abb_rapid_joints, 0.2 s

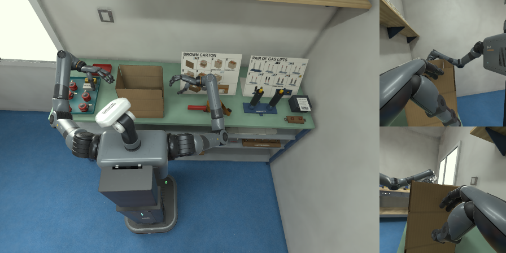R joints 21 49 4 100 124 -80 -25, 519 -193 1046, -25 71 -66, 49 68 55, 53, tips 17 14 124, 27 82 125, 6 86 125, -16 88 121. L joints 45 50 -5 75 134 -113 -29, 505 236 1088, -57 -44 -70, -12 88 -46, 96, tips 18 13 122, 29 -105 124, 6 -106 125, -18 -107 121. Torso joints 621. Base. Camera -324 -156 2044, 49 -10 -86, -6 -100 8
T_ROB_R: MoveAbsJ [21.5,48.5,4.3,100.0,123.7,-80.5,-24.7], vmax, fine, tool0;
T_ROB_R: g_MoveTo 53.3;
T_ROB_R: Set_thumb [16.6,14.0,123.9];
T_ROB_R: Set_index [26.7,81.8,124.8];
T_ROB_R: Set_middle [5.6,85.9,125.0];
T_ROB_R: Set_ring [-16.3,88.2,121.1];
T_ROB_L: MoveAbsJ [44.9,49.8,-5.3,75.2,134.2,-113.3,-29.4], vmax, fine, tool0;
T_ROB_L: g_MoveTo 96.0;
T_ROB_L: Set_thumb [18.0,13.0,121.9];
T_ROB_L: Set_index [29.0,-105.0,123.8];
T_ROB_L: Set_middle [5.6,-106.5,124.9];
T_ROB_L: Set_ring [-18.0,-106.8,120.6];
Set_torso [621.5];
Set_base [0.0,0.0,0.0];

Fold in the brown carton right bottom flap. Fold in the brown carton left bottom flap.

T_ROB_R: MoveAbsJ [21.6,48.8,5.8,104.1,121.3,-77.7,-27.7], vmax, fine, tool0;
T_ROB_R: g_MoveTo 47.2;
T_ROB_R: Set_thumb [16.6,15.5,123.9];
T_ROB_R: Set_index [26.7,76.8,124.8];
T_ROB_R: Set_middle [5.6,80.9,125.0];
T_ROB_R: Set_ring [-16.3,83.2,121.1];
T_ROB_L: MoveAbsJ [49.1,52.1,-6.9,76.2,135.4,-114.4,-34.5], vmax, fine, tool0;
T_ROB_L: Set_thumb [17.9,13.0,122.2];
T_ROB_L: Set_index [28.9,-106.7,123.0];
T_ROB_L: Set_middle [5.6,-106.1,124.9];
T_ROB_L: Set_ring [-17.8,-106.0,121.0];
